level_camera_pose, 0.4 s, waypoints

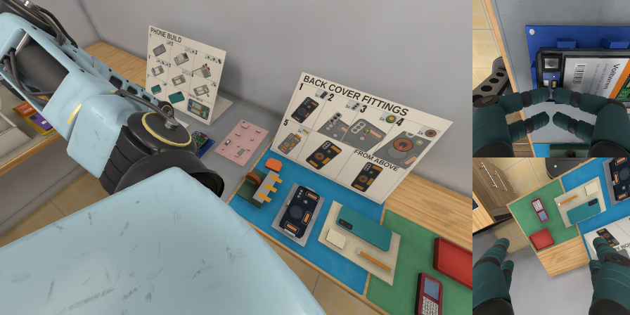R 505 293 49, 0 100 0, -53 0 85, 112, tips 19 -66 131, 19 66 131, -19 66 131, -19 -66 131. L -187 599 404, 19 97 -12, 55 -1 83, 2, tips 19 9 108, 19 -9 108, -19 -10 109, -19 10 109. Base. Head 58 55. Camera 625, 0 82 57, 100 0 0
R626573262500600500447500585112t500500500i500500500m500500500r500500500 L453650351519597488555499583002t500500500i500500500m500500500r500500500 B500500500 E500500

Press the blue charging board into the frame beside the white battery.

L454653351519597488555500583003t500502502i500499501
